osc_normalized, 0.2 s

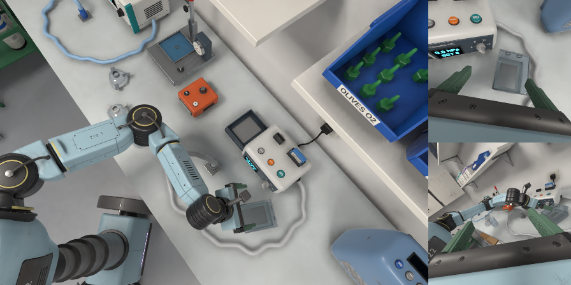R 420 -55 337, -3 100 -7, 96 0 -29, 110. L 594 257 115, 62 20 -76, 30 -95 0, 110. Camera 469 190 939, 0 30 -95, 99 12 4

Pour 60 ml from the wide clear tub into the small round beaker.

[0.000, 0.000, 0.000, 0.000, 0.000, 0.000, -1.00, 0.096, 0.064, -0.169, -0.006, -0.001, 0.001, -0.29]
